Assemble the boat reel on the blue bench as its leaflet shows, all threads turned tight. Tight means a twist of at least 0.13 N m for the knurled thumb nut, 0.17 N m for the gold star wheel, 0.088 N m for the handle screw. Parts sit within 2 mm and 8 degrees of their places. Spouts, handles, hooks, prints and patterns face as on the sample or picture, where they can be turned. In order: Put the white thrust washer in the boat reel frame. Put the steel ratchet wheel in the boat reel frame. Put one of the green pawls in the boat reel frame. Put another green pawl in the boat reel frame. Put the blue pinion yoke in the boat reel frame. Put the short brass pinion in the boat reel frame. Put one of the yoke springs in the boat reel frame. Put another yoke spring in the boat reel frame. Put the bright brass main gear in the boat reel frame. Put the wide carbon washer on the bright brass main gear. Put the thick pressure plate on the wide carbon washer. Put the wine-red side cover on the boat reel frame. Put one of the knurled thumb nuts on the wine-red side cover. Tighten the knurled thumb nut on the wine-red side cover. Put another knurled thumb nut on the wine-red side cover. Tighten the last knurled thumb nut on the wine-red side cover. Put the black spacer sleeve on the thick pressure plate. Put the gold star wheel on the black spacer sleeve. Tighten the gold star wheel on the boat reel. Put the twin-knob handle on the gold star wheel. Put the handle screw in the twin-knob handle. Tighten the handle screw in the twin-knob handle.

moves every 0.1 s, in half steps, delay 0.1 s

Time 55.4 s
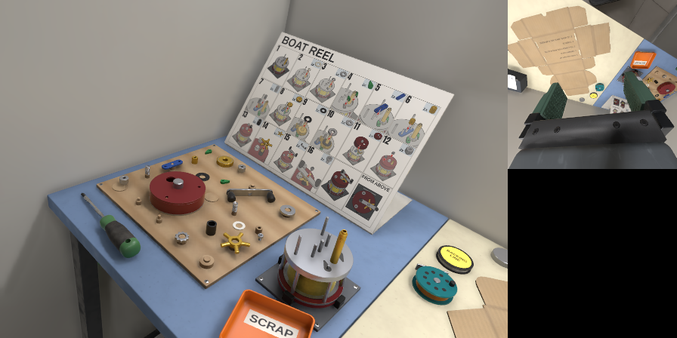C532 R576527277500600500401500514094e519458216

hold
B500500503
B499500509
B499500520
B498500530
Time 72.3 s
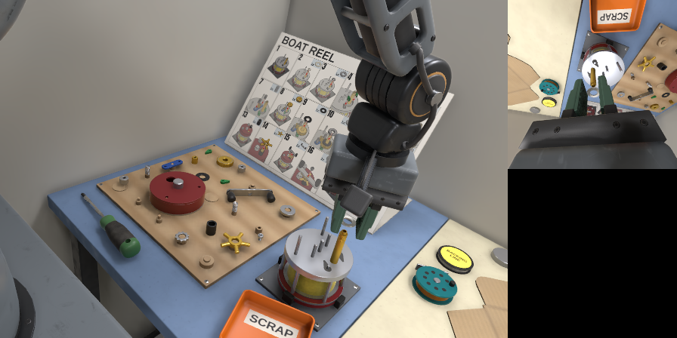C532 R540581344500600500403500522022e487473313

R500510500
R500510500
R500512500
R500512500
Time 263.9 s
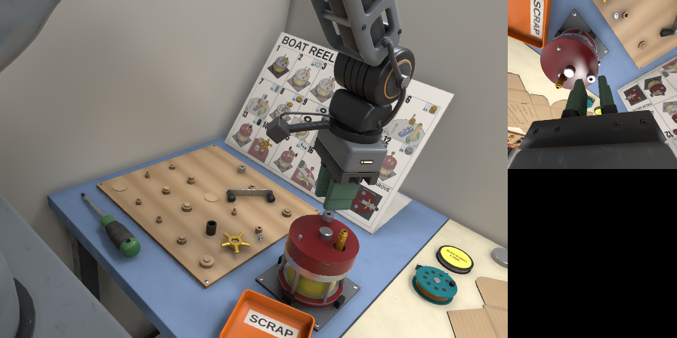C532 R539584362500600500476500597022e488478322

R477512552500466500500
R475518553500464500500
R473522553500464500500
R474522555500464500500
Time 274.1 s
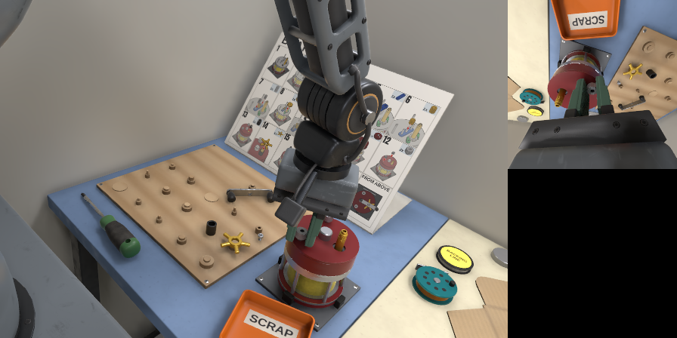C532 R527590349500600500403500525016e485473318

R500502500500606500500
R500502500500604500500
R500502500500604500500
R500502500500604500500
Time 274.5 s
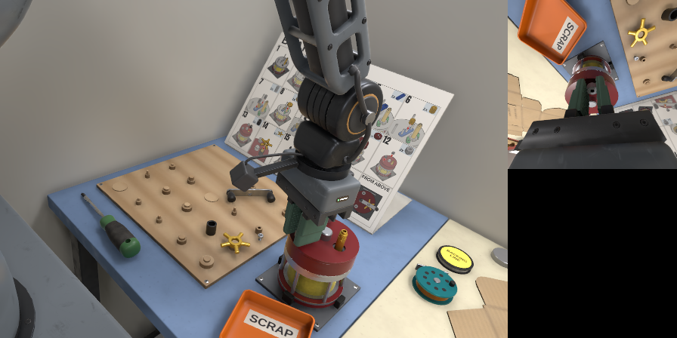C532 R527590349500600500459500591016e485473318

R500502500500604500500
R500502500500606500500
R500502500500604500500
R500502500500604500500
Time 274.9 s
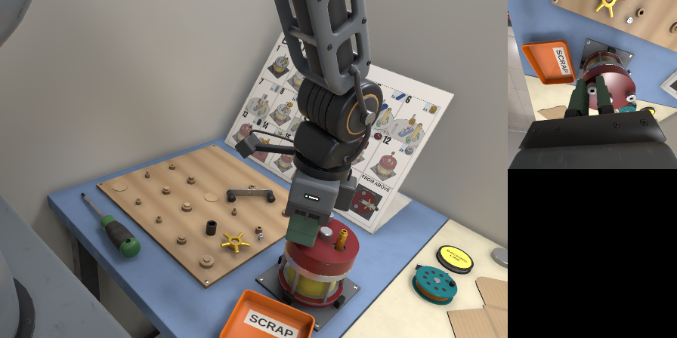C532 R527590349500600500536500593016e485473318

R500502500500604500500
R500502500500604500500
R500502500500604500500
R500502500500604500500
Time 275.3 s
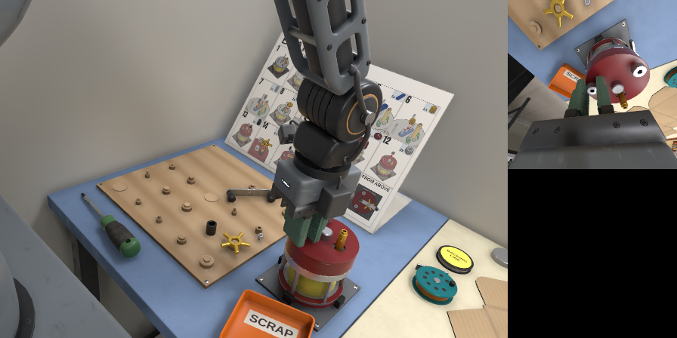C532 R527590349500600500587500550016e485473318

R500502500500606500500
R500502500500606500500
R500502500500604500500
R500502500500596500500
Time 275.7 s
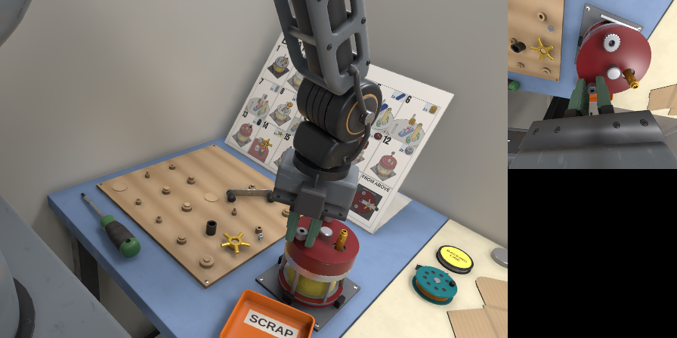C532 R527590349500600500596500473016e485473318

R500502500500560500500
R500502500500522500500
hold
hold
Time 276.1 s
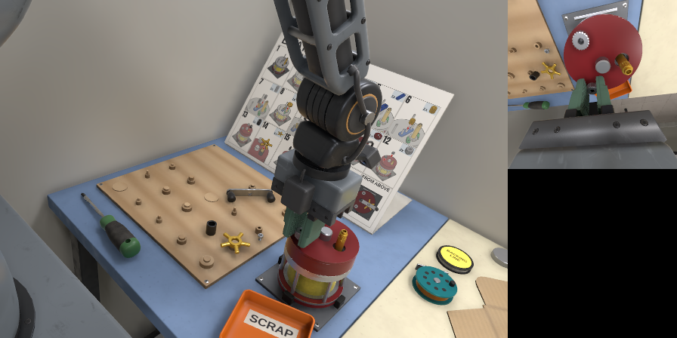C532 R527591349500600500574500433016e485473318

R500502500500500500510
R500502500500500500505
hold
hold
R500500500500492500500
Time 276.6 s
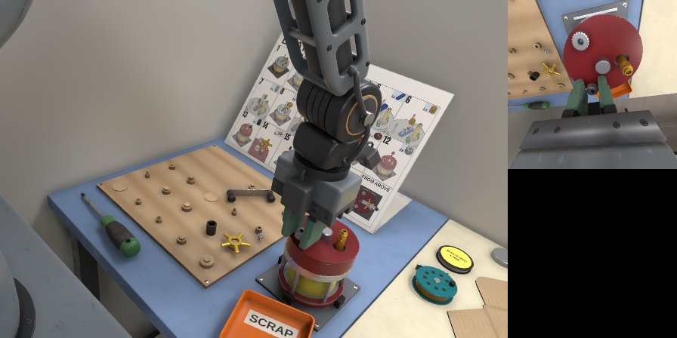C532 R527591349500600500574500433021e485473318

R500500500500456500500
R500500500500418500500
R500500500500402500500
R500500500500398500500
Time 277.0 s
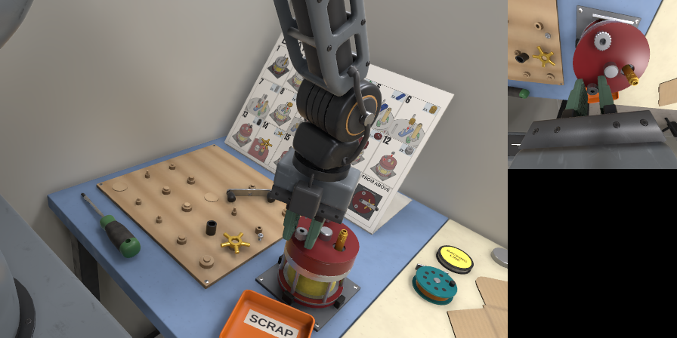C532 R527591349500600500592500460021e485473318

R500500500500396500500
R500500500500396500500
R502500500500398500500
R502500500500398500500
